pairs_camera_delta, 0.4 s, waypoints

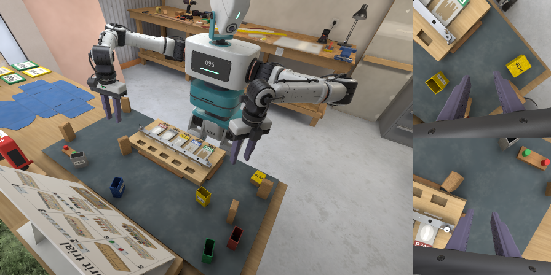R -396 -85 841, -15 77 62, -95 -29 14, 35. L 118 74 701, -11 75 65, 92 -18 36, 46. Base. Camera 1512, 8 -75 -65

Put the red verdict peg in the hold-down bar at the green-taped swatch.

R: position x=-104 y=+40 z=-26 rotation rx=-8.2 ry=+16.4 rz=+19.6 | L: position x=+91 y=+48 z=-22 rotation rx=+3.0 ry=-24.5 rz=-22.0 | base forward=+0 left=+0 turn_left=+0.0
